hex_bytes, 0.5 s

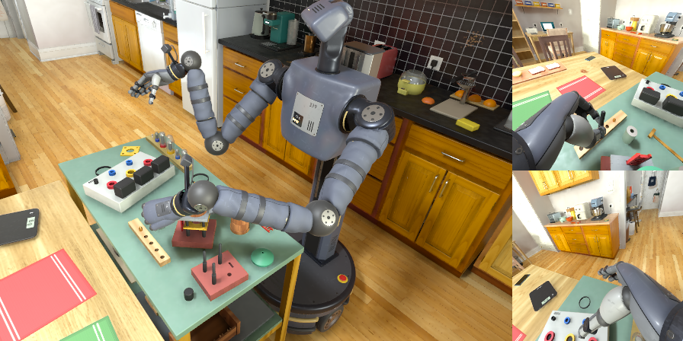R -388 507 1169, -47 68 -56, -77 0 64, 96, tips 15 -12 123, 21 106 124, 4 106 125, -13 107 122, -28 104 102. L -240 658 716, -21 79 58, 94 0 34, 0, tips 15 -35 124, 16 -57 125, 6 -45 63, -10 -42 57, -22 -42 51. Base. Camera 1547, 3 57 82, 100 -6 0

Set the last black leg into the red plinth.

800800800800800800000800800800800800800800800800800800800800800800609C213299F07F8593FFF80C80680A800800800800800800800800800800800800800800800
